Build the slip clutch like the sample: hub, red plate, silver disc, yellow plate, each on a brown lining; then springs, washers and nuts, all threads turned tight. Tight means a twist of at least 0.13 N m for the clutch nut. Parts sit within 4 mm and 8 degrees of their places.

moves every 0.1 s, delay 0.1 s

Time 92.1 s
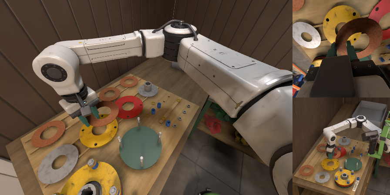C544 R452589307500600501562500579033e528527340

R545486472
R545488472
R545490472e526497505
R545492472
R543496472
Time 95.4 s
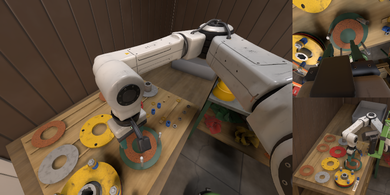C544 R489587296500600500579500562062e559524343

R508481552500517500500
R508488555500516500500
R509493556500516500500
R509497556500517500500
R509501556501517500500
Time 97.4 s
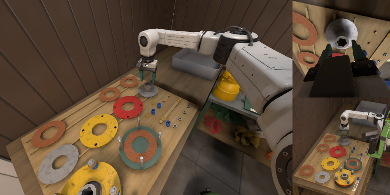C544 R503597386500600500595500469062e572533342

R501514499500501500500
R501526499
R501527499
R500521499
R500511500
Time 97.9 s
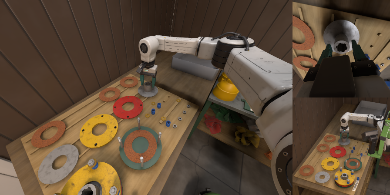C544 R503607386500600500595500468062e572538341

hold
hold
R500499500500500500460
R500500500500500500460
R500500500500500500460
hold
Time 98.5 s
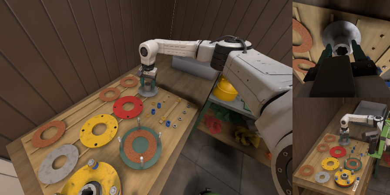C544 R503609386500600500595500468056e572539341

R500499499500500500460
R500499499500500500460
R500499500500500500490
R500499500500500500490
R500499500500500500490
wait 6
R500498500
hold
hold
R499485495
R499472488
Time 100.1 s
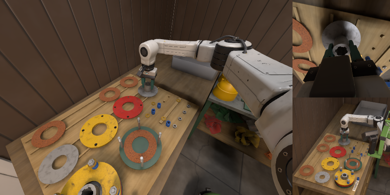C544 R503609386500600500595500468047e572538341

R498464474e513485498
R497463460e518483497
R495466450
R496470448
R496474447
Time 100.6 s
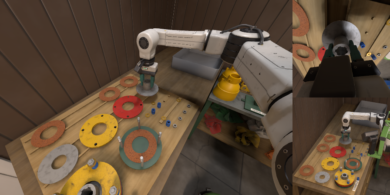C544 R502592367500600500595500468047e580528340

R496476446
R496477445
R495478445
R495480445
R495482445
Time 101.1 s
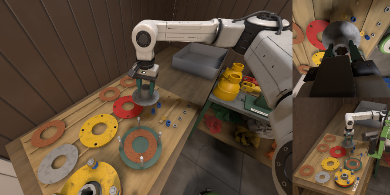C544 R500581339500600500595500468047e582521339

R495483443
R495485443
R495488443
R494492444
R495499453
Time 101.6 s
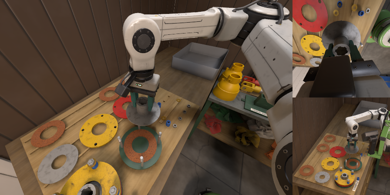C544 R497575310500600500595500468047e573515340

R497507465
R499506481
hold
R499497499
hold
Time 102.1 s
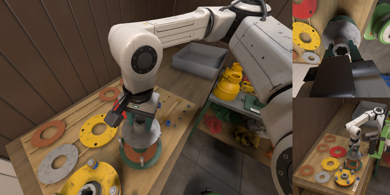C544 R496578298500600500595500468047e566515341

R499499499
R498506494
R497516489
R497525491e487520504
R499530496e494524504
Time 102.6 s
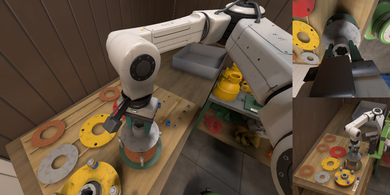C544 R495583295500600500595500468047e562520343

R500532499e496522502
R500531500e499517502
R500525500e497516502
R501517500e499513501
R501507500e501505500
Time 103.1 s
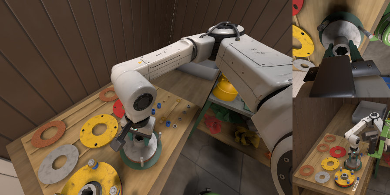C544 R495601295500600500595500468047e561531343

R501502500500500500510e501499500
R500500500500500500508
hold
hold
hold
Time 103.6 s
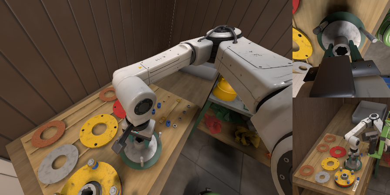C544 R495602295500600500595500468057e561531343

hold
hold
hold
R500483500
R500466502500500500491
R498461515500502500500
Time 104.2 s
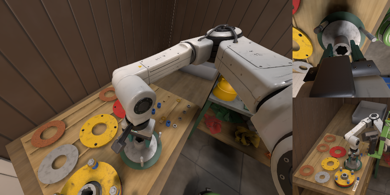C544 R495597295500600500595500468051e561526343

R495467531500504500500
R493479545500504500500
R492492552500505500500
R492502556500505500500
R492506556500505500500
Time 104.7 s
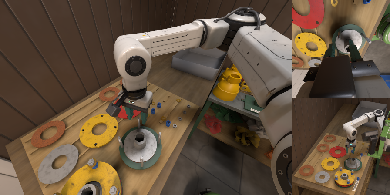C544 R492586315500600500592500461046e570522342

R492509556500505500500
R492510555501505500500
R492511555501505500500
R491512554501505500500
R491514554501505500500
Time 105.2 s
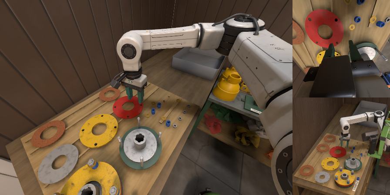C544 R488591344500600499588499453046e569526342

R491515554501505501500
R491515554501505501500
R492516554501505500500
R492516554501505500500
R491516554501504500500
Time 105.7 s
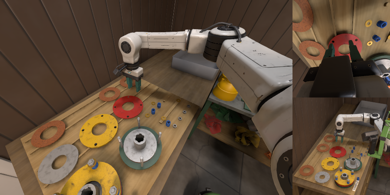C544 R483600376500600499583500444046e558532344

R491517552501504500500
R491517550501505500500
R492515545501505500500
R493512537501503500500
R495508522
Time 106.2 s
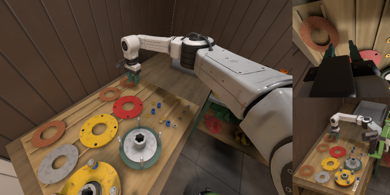C544 R479607399500600499579499438046e536539342

R497503508501501500500
hold
hold
hold
hold
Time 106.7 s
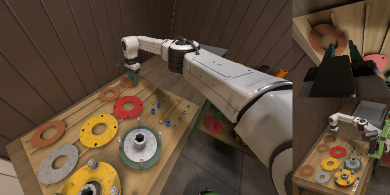C544 R478608402500600500578500437046e532540341

R501509499
R502517498
R502519498
R500514499
R500507500
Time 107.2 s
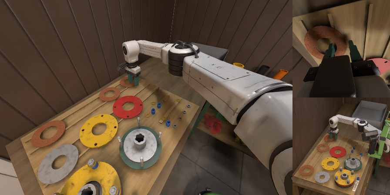C544 R479615402500600500578500437046e532543340

R500502500
R501500500
R500500500500500500460
R500500500500500500460
R500500500500500500460
hold
